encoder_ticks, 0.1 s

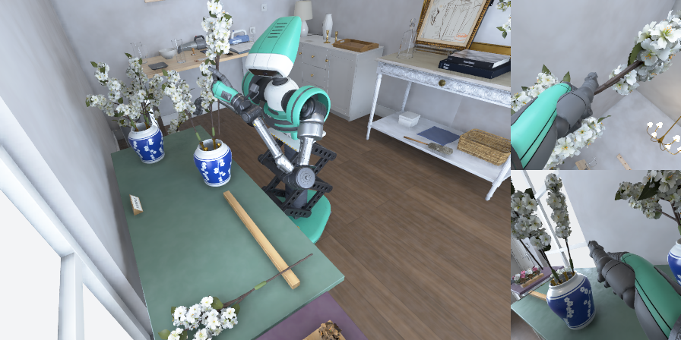R joints -1 23 49 126 112 -86 11, 360 -287 1006, 2 92 -39, 93 12 35, 0, tips 64 96 79, 23 64 95, 5 66 100, -12 62 95, -30 56 82. L joints 46 30 -18 138 78 -22 83, 367 1 1279, -33 -86 39, -92 20 -34, 0, tips 54 -100 78, 23 -51 64, 5 -45 55, -12 -44 54, -30 -48 58. Torso joints 182. Base. Camera 786 1019 1591, -37 -71 -60, -85 52 -9
2041,2315,2604,3484,3326,1069,2171,0,64,96,79,23,64,95,5,66,100,-12,62,95,-30,56,82,2569,2387,1841,3616,2940,1794,2995,0,54,-100,78,23,-51,64,5,-45,55,-12,-44,54,-30,-48,58,182,0,0,2048

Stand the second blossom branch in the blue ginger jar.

2041,2315,2605,3484,3326,1069,2171,0,64,96,79,23,64,95,5,66,100,-12,61,95,-30,56,82,2565,2392,1839,3616,2951,1796,2981,0,54,-100,78,23,-51,63,5,-47,54,-13,-45,53,-30,-48,57,182,0,0,2048
